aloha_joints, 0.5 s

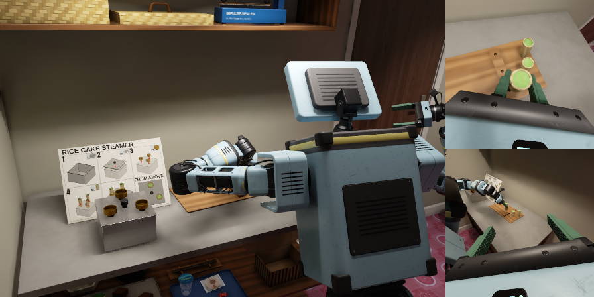R joints 42 59 63 132 -52 90 -17, 278 -347 1236, 59 77 -25, 80 -50 34, 110. L joints 97 57 -73 127 -133 67 52, 540 188 942, 65 -26 -71, -36 -93 0, 36. Torso joints 393. Base. Camera -856 716 1642, 88 -27 -38, -28 -96 4
[1.699, 0.988, -1.269, 2.219, -2.321, 1.164, 0.914, 0.32, 0.740, 1.036, 1.098, 2.304, -0.900, 1.569, -0.297, 1.00, 0.393, 0.000, 0.000, 0.000]

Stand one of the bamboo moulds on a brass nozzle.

[1.754, 1.181, -1.169, 2.204, -2.244, 1.295, 1.008, 0.00, 0.741, 1.036, 1.098, 2.304, -0.900, 1.569, -0.297, 1.00, 0.393, 0.000, 0.000, 0.000]
